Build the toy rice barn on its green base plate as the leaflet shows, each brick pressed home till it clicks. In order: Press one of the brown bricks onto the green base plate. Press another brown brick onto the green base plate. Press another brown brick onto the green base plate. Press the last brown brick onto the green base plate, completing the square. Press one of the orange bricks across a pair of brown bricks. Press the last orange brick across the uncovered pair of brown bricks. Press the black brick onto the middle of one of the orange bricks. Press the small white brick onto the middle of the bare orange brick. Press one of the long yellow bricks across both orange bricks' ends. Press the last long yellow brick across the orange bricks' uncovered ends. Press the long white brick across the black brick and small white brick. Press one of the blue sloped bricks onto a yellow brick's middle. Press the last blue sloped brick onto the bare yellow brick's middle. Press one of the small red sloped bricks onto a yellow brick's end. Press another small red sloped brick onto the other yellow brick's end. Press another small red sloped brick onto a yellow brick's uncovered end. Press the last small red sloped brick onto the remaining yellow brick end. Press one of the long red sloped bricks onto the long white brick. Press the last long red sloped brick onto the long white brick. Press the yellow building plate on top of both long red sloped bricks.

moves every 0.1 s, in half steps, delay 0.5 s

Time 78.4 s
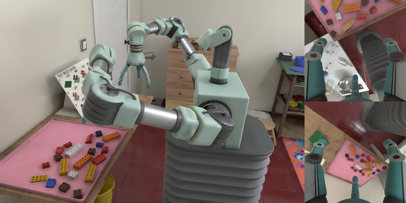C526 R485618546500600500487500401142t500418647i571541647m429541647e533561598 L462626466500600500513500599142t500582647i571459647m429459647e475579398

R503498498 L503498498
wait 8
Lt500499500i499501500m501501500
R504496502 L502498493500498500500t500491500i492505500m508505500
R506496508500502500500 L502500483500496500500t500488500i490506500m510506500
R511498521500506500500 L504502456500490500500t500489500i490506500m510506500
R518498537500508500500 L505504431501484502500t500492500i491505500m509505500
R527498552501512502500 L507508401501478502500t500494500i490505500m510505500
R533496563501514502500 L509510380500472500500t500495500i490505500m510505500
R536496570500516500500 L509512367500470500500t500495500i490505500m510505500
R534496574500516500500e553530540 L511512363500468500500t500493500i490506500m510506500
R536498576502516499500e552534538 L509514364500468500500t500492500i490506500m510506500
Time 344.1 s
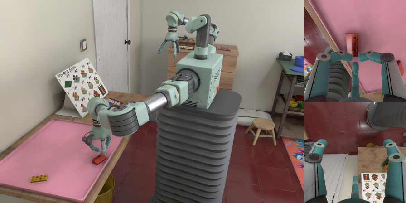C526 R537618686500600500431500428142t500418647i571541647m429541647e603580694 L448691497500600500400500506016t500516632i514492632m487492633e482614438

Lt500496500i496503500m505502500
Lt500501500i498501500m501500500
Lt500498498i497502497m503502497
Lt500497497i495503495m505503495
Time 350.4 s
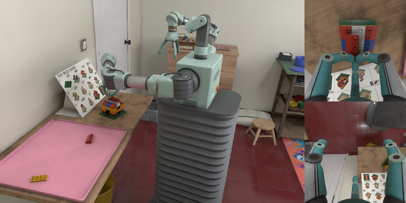C526 R537618687500600500431500428142t500418647i571541647m429541647e603580693 L439674619500600500496500400004t500510632i509495632m492496633e457618551

L503504498t500499500i499500500m501500500
L503502498t500501500i501499500m499499500
L503500498t500503500i503498500m497498500
L503494498t500504500
L503488498t500497498i496503497m505503497
L514486495t500495498i494504497
L527488489t500494497i493504496m507504496
L537494486t500497502i498501502m502501502
L537498486t500497502i498501502m503501502
L527504489i497501502
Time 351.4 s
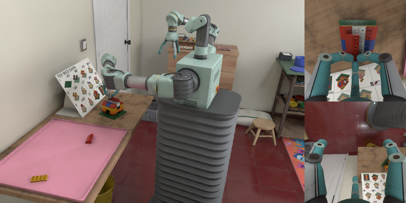C526 R537618687500600500431500428142t500418647i571541647m429541647e603580693 L439674619500600499496499400009t500513632i511493632m490494632e457618551

L515510493t500498498i497501498m503501498
L505514496t500494496i492504494m508505494
L503522498t500487490i484509485m516510485
L502528496t500481485i476514475m524514475
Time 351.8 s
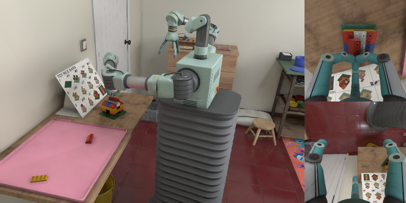C526 R537618687500600500431500428142t500418647i571541647m429541647e603580693 L444672618500600500496499400000t500509632i508496632m494497632e456618549

L504534495t500480483i475514472m525515472
L504540495t500481484i476514473
L504544495i476514474
Lm525515474
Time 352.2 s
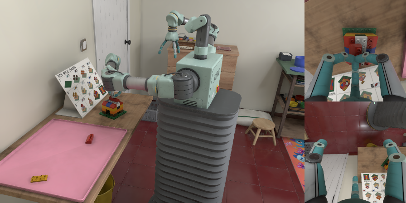C526 R537618687500600500431500428142t500418647i571541647m429541647e603580693 L446673617499600500497500400000t500507632i507496632m495497632e456619547

L504544495
hold
hold
L504546495
